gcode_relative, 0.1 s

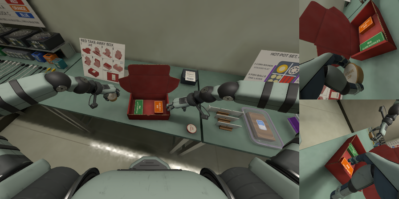R 417 -152 933, 18 -2 -98, 10 99 0, 81, tips 12 -8 104, 20 85 106, 5 87 105, -9 34 55. L 485 217 962, 15 11 -98, -59 80 0, 46, tips 13 -7 104, 20 -65 105, 5 -66 105, -8 -36 47. Base. Head 0 54. Camera 127 1 1432, 59 0 -81, 0 -100 0

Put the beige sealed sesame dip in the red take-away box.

T1 G91 G1 X-13.8 Y-17.9 Z-2.2 A0.0 B0.4 C-0.8 S80.6
T2 G91 G1 X-1.5 Y-22.3 Z1.2 A-0.4 B-0.1 C-1.2 S31.3
